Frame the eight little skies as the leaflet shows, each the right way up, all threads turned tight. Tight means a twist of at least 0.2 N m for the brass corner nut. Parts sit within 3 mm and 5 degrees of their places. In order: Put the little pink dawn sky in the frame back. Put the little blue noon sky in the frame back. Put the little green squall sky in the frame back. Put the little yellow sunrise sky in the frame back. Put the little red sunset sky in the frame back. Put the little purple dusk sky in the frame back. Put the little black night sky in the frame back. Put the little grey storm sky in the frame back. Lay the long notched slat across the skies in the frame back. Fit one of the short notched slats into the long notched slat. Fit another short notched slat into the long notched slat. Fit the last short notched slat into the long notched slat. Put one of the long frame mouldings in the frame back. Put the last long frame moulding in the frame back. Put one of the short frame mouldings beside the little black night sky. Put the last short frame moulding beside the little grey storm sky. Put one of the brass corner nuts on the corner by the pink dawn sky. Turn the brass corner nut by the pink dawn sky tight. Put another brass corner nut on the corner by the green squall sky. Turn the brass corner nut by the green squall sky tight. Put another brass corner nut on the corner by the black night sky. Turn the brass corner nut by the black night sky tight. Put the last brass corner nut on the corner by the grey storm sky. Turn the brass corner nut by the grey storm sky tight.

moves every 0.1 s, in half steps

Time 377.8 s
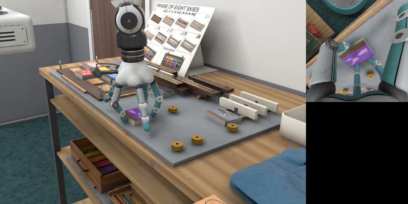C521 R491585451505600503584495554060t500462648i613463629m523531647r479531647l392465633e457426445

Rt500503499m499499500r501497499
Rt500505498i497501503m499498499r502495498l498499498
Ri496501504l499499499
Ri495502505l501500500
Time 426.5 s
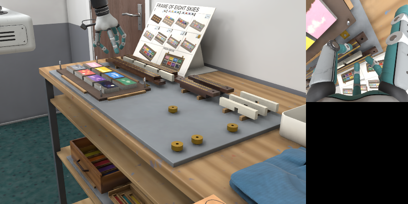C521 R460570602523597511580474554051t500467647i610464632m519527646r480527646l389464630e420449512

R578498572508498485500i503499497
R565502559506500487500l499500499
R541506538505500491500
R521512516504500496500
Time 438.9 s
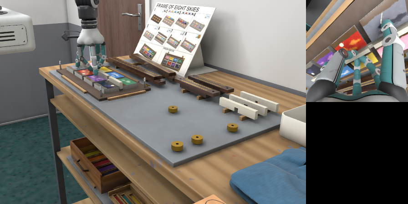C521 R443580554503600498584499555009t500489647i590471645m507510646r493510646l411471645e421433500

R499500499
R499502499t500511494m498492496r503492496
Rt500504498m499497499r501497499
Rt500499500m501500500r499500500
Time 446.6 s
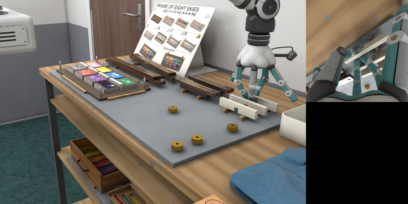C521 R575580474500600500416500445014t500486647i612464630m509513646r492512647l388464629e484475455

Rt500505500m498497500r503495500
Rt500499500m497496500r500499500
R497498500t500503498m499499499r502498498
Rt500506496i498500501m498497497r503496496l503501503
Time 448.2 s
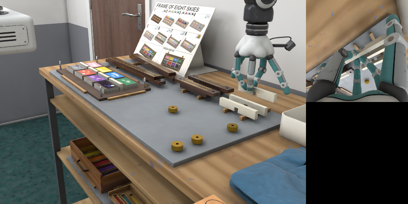C521 R572572476500600500417500444008t500488647i597468641m507511646r493510647l405469642e481466456

R417460546500486500500l505501503
R401480555500482500500i497501502l505502503
R392492561499480501500
R390498564499476501500
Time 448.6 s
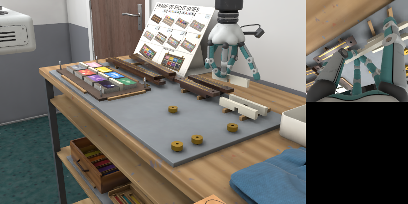C521 R552567488500600500425500434008t500488647i594469643m507510646r493510647l410471645e471447461

R390498564501472501500
R388498563501470501500
R389498562500468503500
R389498562499464501500
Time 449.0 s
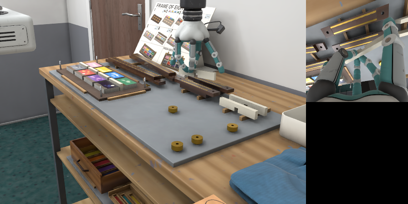C521 R529566502500600500442500419008t500488647i593469644m507510646r493510647l411471645e460436468

R389498562500462500500
R389498562501460501500i501500499r505488493
R389498562501460501500
R391498563501458501500
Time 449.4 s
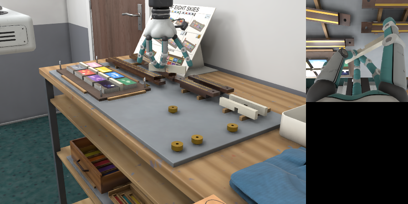C521 R505567516501600500468500405008t500488647i593470643m507510646r493510647l411471645e449429475

R391498563501456501500i498501501m496491495
R391498563501456501500
R391498560499456501500
R391498560499458501500
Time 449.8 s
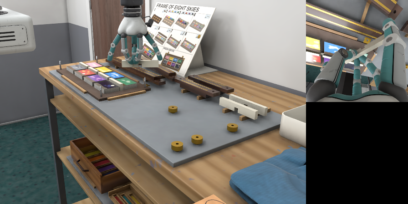C521 R481566531501600499501499400008t500488647i592470644m507510646r493510647l411471645e437425482

R391498560501458501500
R391498563501460501500
R389498562501462501500
R391498563501464501500
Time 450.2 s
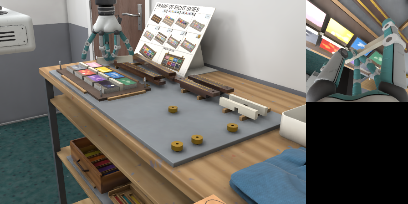C521 R457567545501600499531499405008t500488647i592470644m507510646r493510647l411471645e426425488

R394498560501466501500
R402500554501468501500
R414508546501474501500
R442524531500484503500
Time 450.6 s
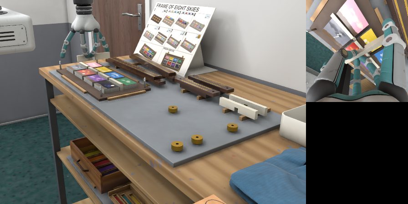C521 R436567557501600500552499415008t500488647i592470644m507510646r493510647l411471645e416426495

R468536517500492503500
R489530506501496501500
R496518499
hold
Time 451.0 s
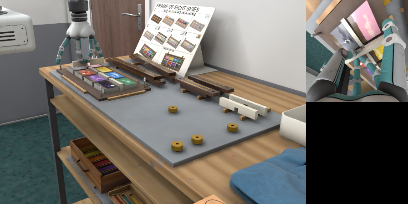C521 R432574560500600500556500417008t500488647i592470644m507510646r493510647l411471645e416431499

R500500497
hold
hold
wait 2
R500498494
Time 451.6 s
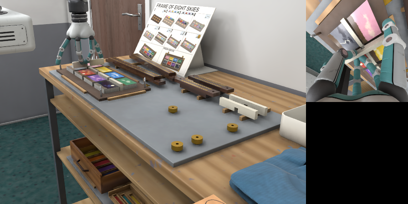C521 R432574560500600500556500417008t500488647i592470644m507510646r493510647l411471645e416431499

hold
hold
R500496497
R500498497501500501500t500514492i498500500m497491496r504487493
R500500494506498503500
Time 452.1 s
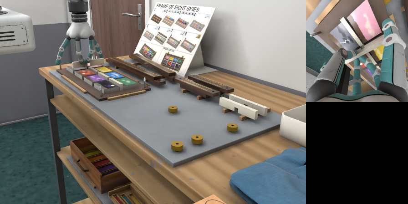C521 R432574560499600500556501417008t500488647i591471645m507510646r493510647l411471645e416430499

R500502494506496503500
R500504497i499500500m497491495
R501508499501500501500
R501510499
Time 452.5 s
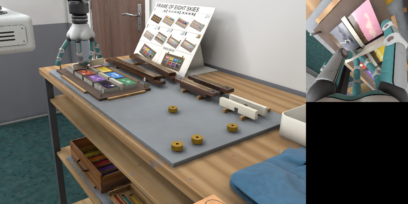C521 R432576559498600503557503418008t500488647i589471645m507510646r493509647l411471645e417431499

R500510497
hold
R499504499
R499504499
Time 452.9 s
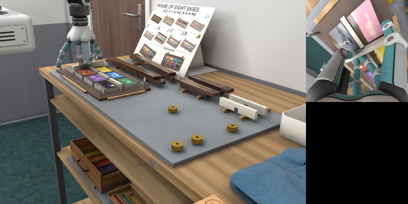C521 R432577559498600503557504418008t500488647i589471645m507510646r493509647l411471645e417432500

R500508497
R500508497
R500504497
hold
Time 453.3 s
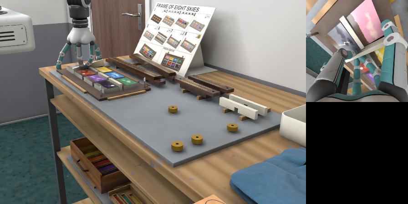C521 R432579559498600503557504418008t500488647i589471645m507510646r493509647l411471645e417433501

Rt499515491m499492496
hold
R500502497
R500500497
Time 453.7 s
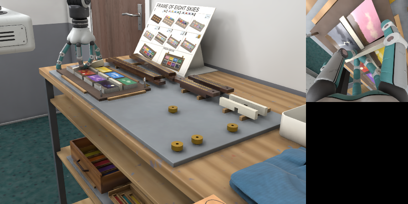C521 R432579559498600503557504418008t500488647i589471645m507510645r493509647l411471645e417433501

R500496497
R500494500
hold
R499496499
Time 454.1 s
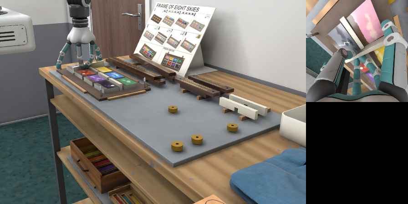C521 R432579560498600503557504418008t500488647i589471645m507510646r493509647l411471645e417432501

R499498499
R500500497
R500504497
R500504497
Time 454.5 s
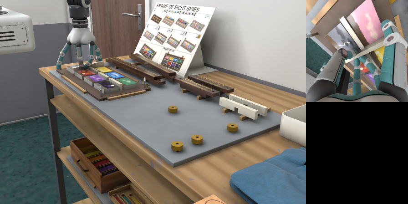C521 R432579560498600503557504418008t500488647i589471645m507510646r493509647l411471645e417433501

hold
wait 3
R500500497t499512493m499494498r503491495
Rt500504498m500498499r501497498
Rt500499500m500500499r499500500
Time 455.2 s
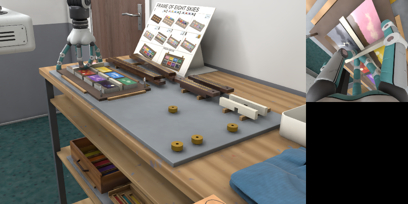C521 R432580560498600503557504418009t500488647i589471645m507510646r493510647l411471645e417433501

Rm500500499r499500500
Rt500499500m501501500r499501500
Rt500500499
Rt500497499i503499499m502503500r497503500l497499499
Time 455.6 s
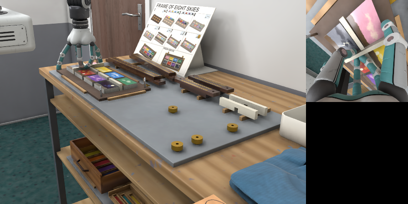C521 R432580560498600503557504418012t500485648i589471645m508511646r492511647l411471645e417433501

Rt500495499m503504500r496505500
hold
Rt500498500i510497495m502502501r499502500l491497494
Ri512496492m501500501l489496493
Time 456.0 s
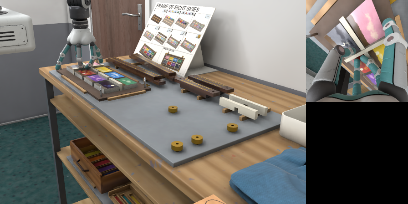C521 R432580560498600503557504418021t500481647i593469643m510515646r489515646l407470644e417433501

Rt500501500i511497493l489496493
Rl493498495
R499494499i503499498
R499490499
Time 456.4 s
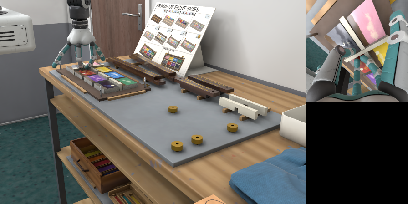C521 R432579560498600503557504418020t500482647i604466636m510514646r489515647l396466637e417433501

R500486497
R500486497i504499497l495498497
R500490497i506498495l494498495
Ri507498494l494498495
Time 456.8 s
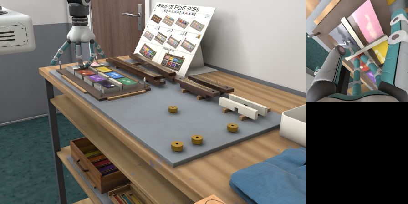C521 R432577560498600503557504418020t500482647i607465634m511514646r489515647l392465634e417432500

Rl496498496
Ri504499497l497499497
R501496496l498499498
R505488491500498500500
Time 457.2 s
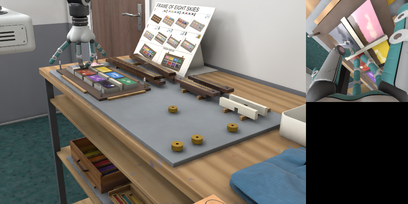C521 R432577560498600503557504418020t500482647i613463629m511514646r489515647l388464630e417432500

R515476484500496500500t500499500m500501500r499501500
R540464466500492500500
R567460445500488500500l499500500
R587472428500480500500
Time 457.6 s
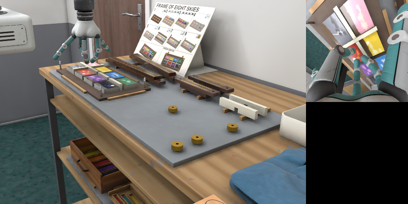C521 R440571553498600503562504421022t500481647i613463629m511515646r489515646l387463629e420426493

R598488419499474499500
R602498415499470499500
R604498413499468499500
R604498413499466499500
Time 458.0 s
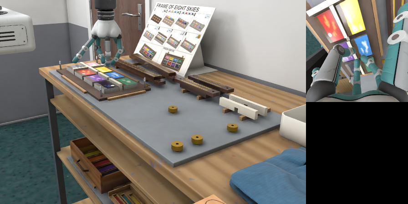C521 R462570535497600502577504436022t500481647i613463629m511515647r488515647l387463629e431424484

R602498415499466499500
R602500415500466497500
R602500415500466497500
R604498413499466499500
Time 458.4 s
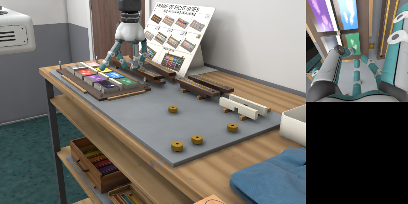C521 R484570517497600502591503458022t500481647i613463629m511515647r488515647l387463629e441424476

R605498415499466499500
R604498416500466497500
R602498415500464497500
R604498416498462496500
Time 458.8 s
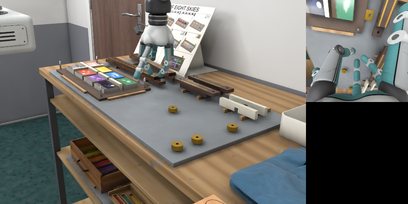C521 R507570498498600501598502483022t500481647i613463629m511515647r488515647l387463629e452427467

R604498416497460497500
R604498416499460499500
R602500415500460497500
R602500415500458497500
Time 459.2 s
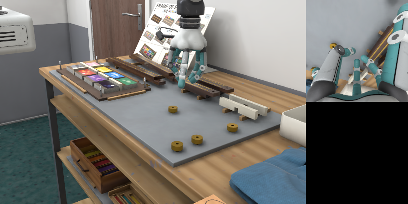C521 R530570480499600500599501512022t500481647i613463629m511515647r488515647l387463629e463434458

R602498415499456499500
R604498416499456499500
R601500419500458497500
R590506425501466499500
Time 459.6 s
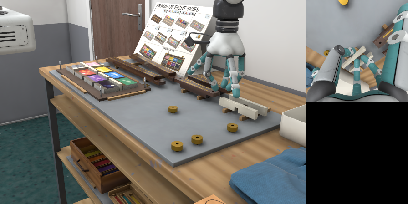C521 R552570462499600500590501544022t500481647i613463629m511515647r488515647l387463629e473445449

R574514437501474499500
R548520460500484497500
R523518481
R507508493499498499500
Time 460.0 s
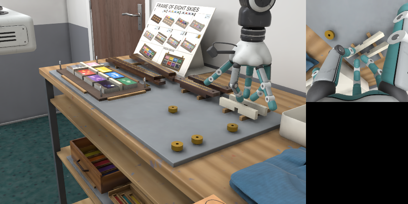C521 R564574452500600500584500555022t500481647i613463629m511515647r488515647l387463629e479455445

hold
hold
R499498501
hold
R497502503
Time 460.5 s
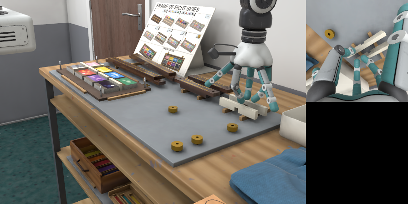C521 R564574452500600500583500555022t500481647i613463629m511515647r488515647l387463629e479456445

R496506504
R496508504
R499508501
R499510499
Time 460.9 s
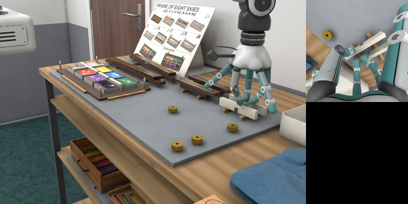C521 R564576453500600500583500555022t500481647i613463629m511515647r488515647l387463629e480457445

R497510497
R497510500
R497510500
R497510500
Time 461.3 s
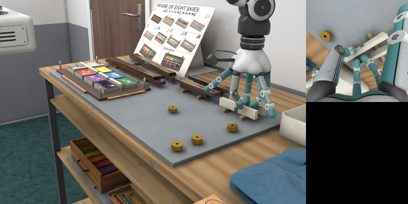C521 R564579453500600500583500555022t500481647i613463629m511515647r488515647l387463629e480458445

R499508499
hold
hold
Rt500501500
Rt500504500m498497500r503497500
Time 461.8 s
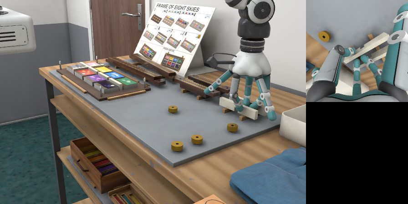C521 R564580453500600500583500555022t500481647i613463629m511515647r488515647l387463629e481459445

R497498500t500505500m497496500r503496500
Rt500505500r503496500
Rt500505500m497496500r503496500
Rt500505500m497496500r503496500
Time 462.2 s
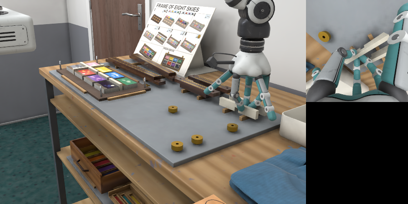C521 R564580453500600500583500555012t500487647i613463629m508511647r492512647l387463629e481459445

Rt500501500m497495500r503495500
Rt500503498m499497498r502497498l501500501
Rt500505496i497501503m498496496r502496496l504501503
Rt500507496i495502505m498498497r502498497l506502505
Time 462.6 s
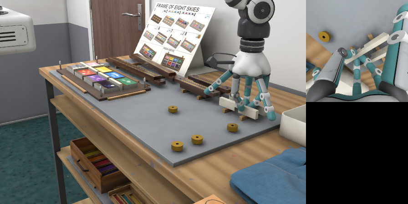C521 R564580453500600500583500555010t500487647i612464630m507510646r493510647l389464631e481459445

Rt500506497i494502505l506502505
Ri495502505l506502505
Rt500504498i496501503m499496498r501496498l506502505
Ri495501504l506502505
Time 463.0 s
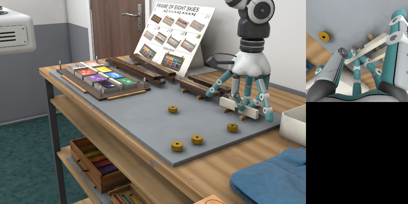C521 R564580453500600500583500555010t500487647i606466636m507511647r492511647l396466637e481459445

hold
hold
R496498502i500500499l500500499
hold
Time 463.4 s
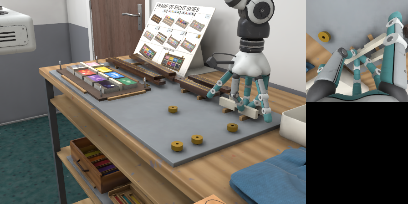C521 R564580453500600500583500555010t500487647i602467638m507510646r492511646l400467639e481459445

Ri502500499l499500499
Ri496501502l503501502
hold
R496494502t500507496i497501502m498495497r502495497l503501502
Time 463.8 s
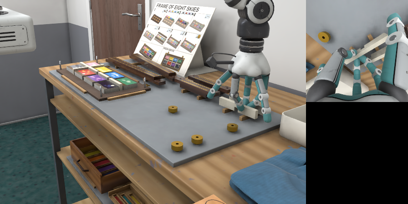C521 R564580453500600500583500555010t500487647i599468640m507510646r492511646l401468640e481459445

R490486505500502500500t500511494i497501502m496492495r505492495l503501502
R479474514500508500500t500513492i495502503m494490494r506491494l504501502
R456452530501518499500i494502504l505502503
R430438550500528500500i494502503l505502503
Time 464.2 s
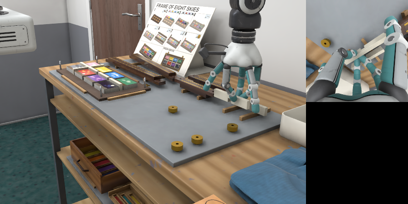C521 R557573458500600500588500547008t500488646i595469642m507510646r493510646l405469642e477452447

R411444565500538500500i495502503r505491494l505502503
R398464572500544500500
R394482574499548501500
R394494574499548501500
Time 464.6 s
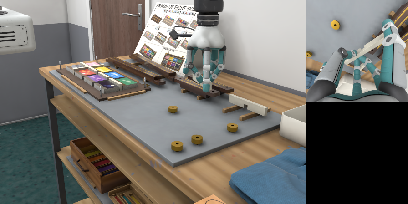C521 R536566474500600499599500515008t500488646i591471645m507510646r493510646l409471645e465435454

R397498574501548501500
R396498573501546501500
R396498573501546501500
R394498574501544501500
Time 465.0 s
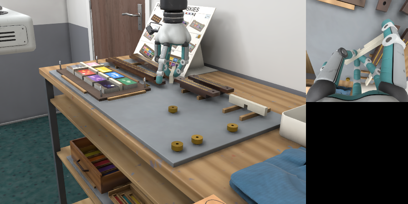C521 R514567490500600500598500481008t500488646i590471645m507510646r493510646l409471645e454427461

R394498574501542501500
R397498574501542501500
R398498572501540501500
R397500571501538501500
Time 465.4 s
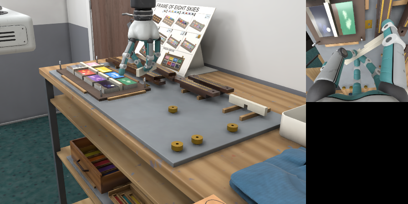C521 R491567507500600500588500452008t500488646i590471645m507510646r493510646l409471645e444422469

R396498573501538501500
R396498573501538501500
R397498574501536501500i499500500m495490494r504491495l501500500
R398500572501534501500
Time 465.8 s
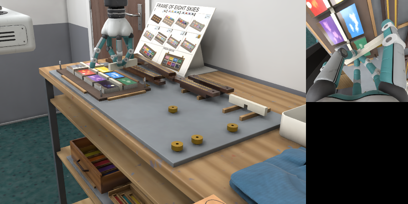C521 R469567523500600500572500430008t500488646i590471645m507510646r493510646l410471645e433420477

R397504571501534501500
R401510570501532501500
R414526562501526501500
R431536548501518501500
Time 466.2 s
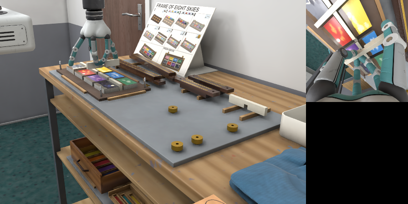C521 R449571538500600500556500417008t500488646i589471645m507510646r493510646l410471645e424422486

R459530527501510501500
R481516512
R493506502
hold
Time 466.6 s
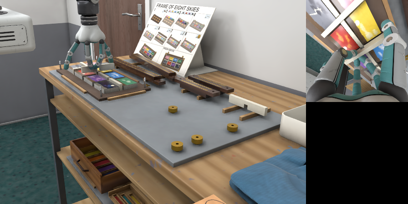C521 R445575541500600500553501415008t500488646i589471645m507510646r493510646l410471645e423425491

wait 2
Rm496489494l501500500
hold
R501498496
hold
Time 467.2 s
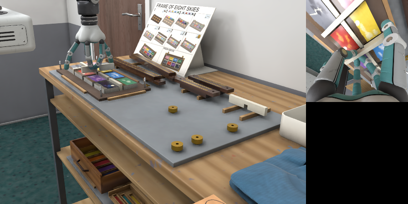C521 R445575541500600500553501415008t500488646i589471645m507510646r493510646l412471645e423425491

R501498496
hold
hold
hold
R500500494503500497500
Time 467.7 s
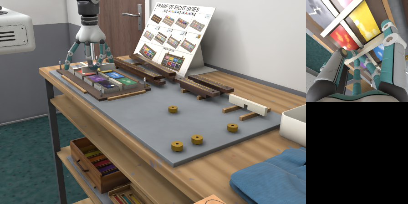C521 R445575541500600501553501415008t500488646i589471645m507510646r493510646l412471645e423425491

R498502493504500496500
R497504494
R500506497501500499500
R500510497
